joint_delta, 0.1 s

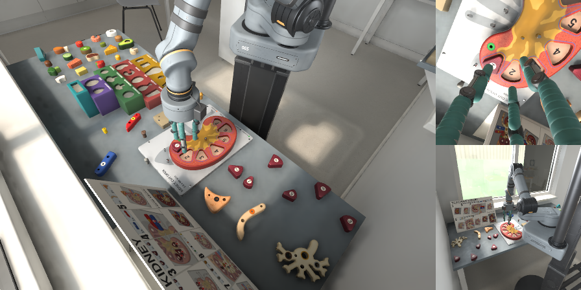R joints -43 75 47 109 -8 27 -94, 481 -86 78, 0 -1 -100, -83 56 -1, 55. Torso joints 816. Base. Camera 850 178 653, -56 -22 -80, -43 90 4

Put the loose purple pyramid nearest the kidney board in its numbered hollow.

R443492484536502484565512 B500500500
